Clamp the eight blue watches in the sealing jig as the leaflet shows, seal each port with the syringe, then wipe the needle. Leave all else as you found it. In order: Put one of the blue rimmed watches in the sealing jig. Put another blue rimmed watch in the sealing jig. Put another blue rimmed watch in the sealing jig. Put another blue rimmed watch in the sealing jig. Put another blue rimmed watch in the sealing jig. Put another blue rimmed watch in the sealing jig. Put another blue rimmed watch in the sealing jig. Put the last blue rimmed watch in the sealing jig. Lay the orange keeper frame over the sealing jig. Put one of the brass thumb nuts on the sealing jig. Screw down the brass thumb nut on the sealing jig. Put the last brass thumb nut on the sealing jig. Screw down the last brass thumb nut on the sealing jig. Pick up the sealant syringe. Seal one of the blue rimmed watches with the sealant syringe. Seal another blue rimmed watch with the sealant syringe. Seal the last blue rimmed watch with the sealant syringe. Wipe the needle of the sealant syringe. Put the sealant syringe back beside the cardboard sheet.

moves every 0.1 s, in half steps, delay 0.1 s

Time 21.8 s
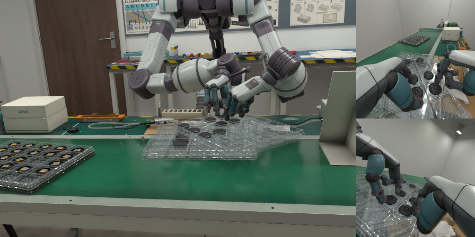C516 R527594593494590456433464435000t530555600i526561654m508554593e448579687 L542592574477588541587500550026t522474654i522410655m508446593e615587659

R501498504i500501500 L500504500
R500494502i499503501 Lt500498500
R500488500e496492493 Lt500493500i500505500m500500497
R500484498i500497499 Lt500489498i501509499m500501496
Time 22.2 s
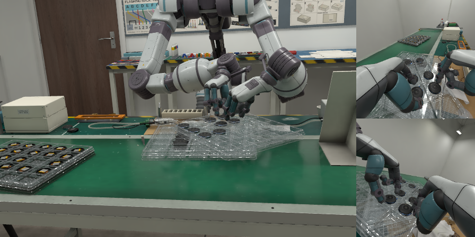C516 R527594594494590456433464435000t530555600i525562654m508554593e448579687 L542592574477588541587500550027t522475653i522410654m508446593e615587659

R500488498 Lt500489498i501510499
R500496500 Lt500494499i501507499m500500496
Ri500499500 Lt499496499i500505499m500500496
Lt499498500i500503500m500500496
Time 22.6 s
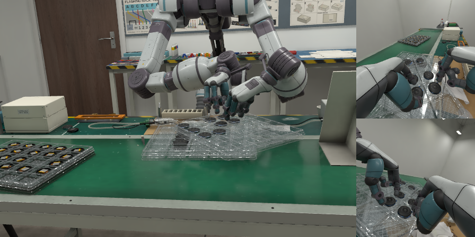C516 R527592594494590456433464435000t530555600i526560653m508554593e448578686 L542592574477588541587500550023t522472653i522410654m508447588e615587659

Lt499500500i500501500m500500496
R497504496 Lt499501500m500499498
R497508496 L500506500i500499500m500499501
R497512496 Lm500500503
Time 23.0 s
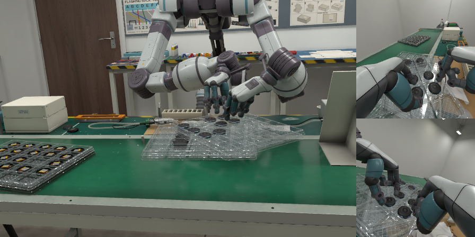C516 R527592594494590456433464435000t530555600i526560654m508554593e448578686 L542592574477588541587500550023t522472653i522410655m509446583e615587659

R500512498 Lt499502500m500500504
R500510500 Lm500500504
R500508500
R498506500 Lm500500502
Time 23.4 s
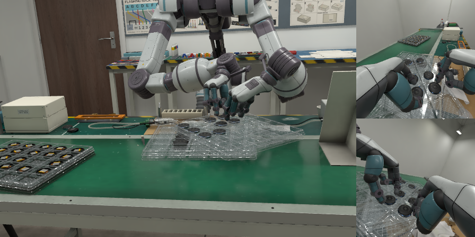C516 R527594593494590456433464435000t530555600i526560654m508554593e448579687 L542592574477588541587500550024t522472653i522410654m509446588e615587659

R498506500 Lm500500502
Li499498500
R500504500
hold
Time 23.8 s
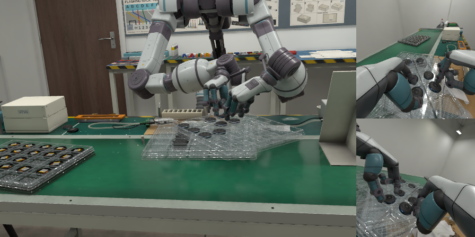C516 R526595594494590456433464435000t530555600i526560654m508554593e447579688 L542592574477588541587500550024t522472653i522410654m509446590e615587659

Lt499500500i500501500
Lt499499500i500502500m500500499
Ri500499500 Lm500500498
Lm500500497
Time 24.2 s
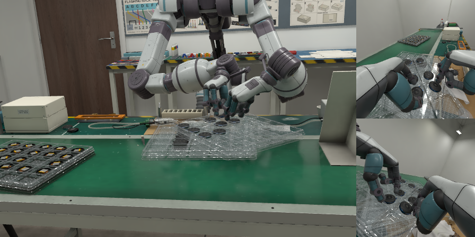C516 R526595594494590456433464435000t530555600i526560654m508554593e447579688 L542592574477588541587500550024t522472653i522410654m509446590e615587659

R502502500500504500500i500498500 Li500501500
R506504501500508500500 Lt499500500
R513504501500512500500
R515502503500516500500i500501501e536504486 Li500499500m500500501
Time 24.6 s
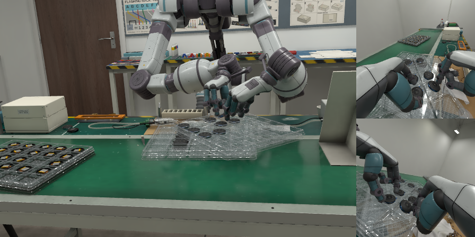C516 R527595594493590456431464438000t530555600i526559653m508554593e449580688 L542592574477588541587500550024t522472653i522411654m509446587e615587659

R517502503500518500500i500502501 Lm500500502
R516502501500520502500 Lt499501500
R516502497500520502500i500499500 Lm500500502
R515502493500518500500i500496499e552510495
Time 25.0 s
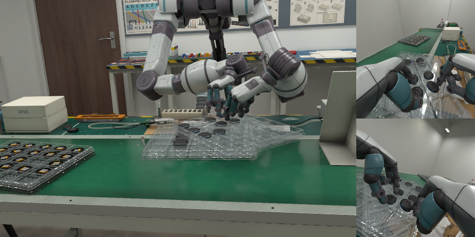C516 R530595595487589457423464447000t530555600i526562654m508554593e457581685 L542592574477588541587500550024t522472653i522410654m509446589e615587659

R514502489500514500500i500495498e555520507 Lt499500500i500501500
R512502487502512500500e556524515 Lm500500499
R509502486500508500500i501496499e543514509 Lt499499500i500502500m500500498
R509504484i501496499
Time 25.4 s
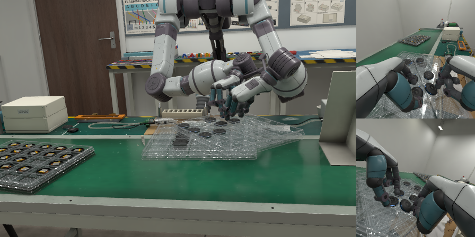C516 R532595593484590459418465455000t530555600i526558653m508554593e468584686 L542592574477588541587500550024t522472653i522410654m509446590e615587659

R509504484 Li500501500m500500498
R507504486i500499500 Lt499500500m500500499
R504502489i500499500
R502502491i499500500 Li499500500m500500501
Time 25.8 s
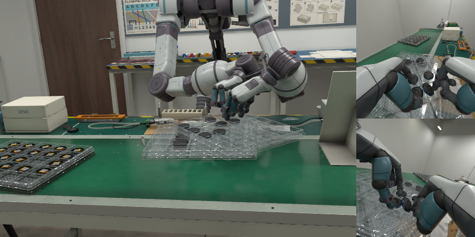C516 R534595590483590459418464456000t530554600i526558653m508554593e472584686 L542592574477588540587500550024t522472653i522410654m509446587e615587659

Lt499501500m500500502
hold
Lm500500502
Li500499500
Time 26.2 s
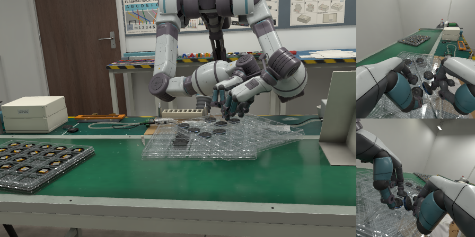C516 R534595590483589459418464456000t530554600i526559654m508554593e472584685 L542592574477588541587500550024t522472653i522410654m509446590e615587659

hold
Ri500499500 L500502502
L500496502m500500501
L498490502t499502500e510496498
L499486504502500502500t500503500i500499500m500500502e515492495
L496484511505498503500t500504500i500497500e512496500
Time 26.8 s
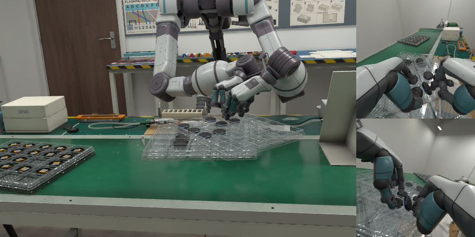C516 R534595590483589459418464456000t530554600i526559653m508554593e472584685 L542591575477588541587500550025t522473653i522409654m509446591e615587659

L495486513507498505500m500499502e505500503
Ri499500500 L494492511e515496501
Le530488496
L500500500500500502500e540482494
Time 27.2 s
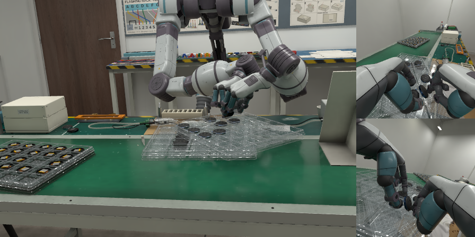C516 R534595590483589459418464456000t530554600i526559653m508554593e472584685 L540588577475586544586500551030t521476653i522407654m509446593e618586659

R502500500 L500500500t500501500i499500500e540480494
L495502507502500502500e535484499
Ri500499500 L491504514505498503500e526492505
L490510519
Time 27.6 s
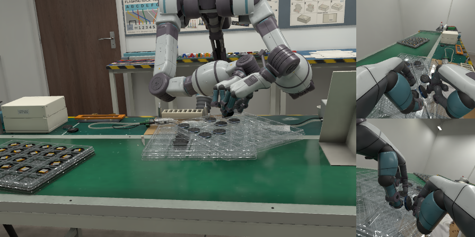C516 R534595590483589459418464456000t530554600i526560654m508554593e472584685 L540588578474586544586500551031t521477653i521406654m509445593e626582658

L491514516t500499500i500501500
L493516514t500498500i500502500
Ri500499500 L495512507t501494500i501506500m500500497
L498506502t500500501i500501500m500501500
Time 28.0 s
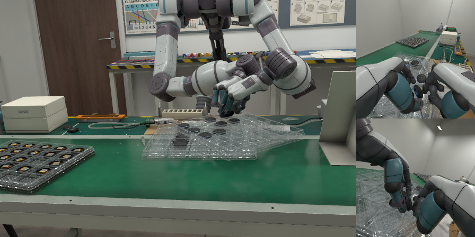C516 R534595590483589459418464456000t530555600i526560654m508554593e472584685 L538591581473585545586500551030t521477653i522407654m509445593e627583660

Lm500500501
hold
Lt500503500
hold
hold
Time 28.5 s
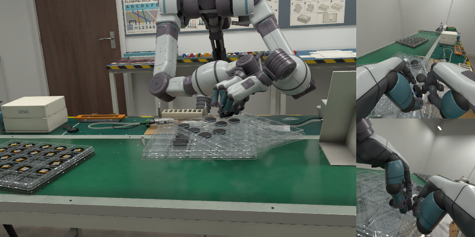C516 R534595590483589459418464456000t530554600i526560654m508554593e472584685 L538591581473585545586500551028t522475653i522408654m509445593e627583660

L500500502t499500500i500501500
Lt500496500i501504500
hold
Lt500496500i500504500
Lt500496500i500504500
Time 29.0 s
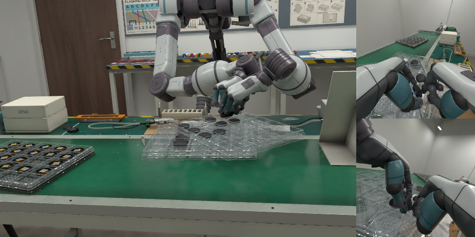C516 R534595590483589459418464456000t530554600i526560654m508554593e472584685 L538591581473585545586500551024t521473653i523411654m509445593e627583660

Lt500501500
Lt500499500i500501500m500500499
Lt501494499i501505499m500500497
Lt501489498i501509498m500501496
Lt501488498i501510498m500500496
Lt501488498i501510498m500500496
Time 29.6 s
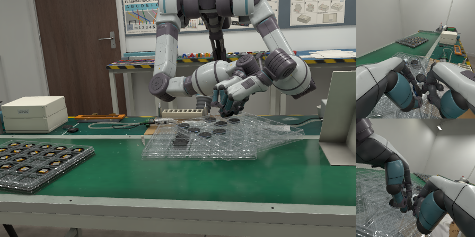C516 R534595590483589459418464456000t530554600i526560654m508554593e472584685 L538591581473585545586500551021t522471653i523414654m509446590e627583660

Lm500500496
Lm500500496
Lm500500496
hold
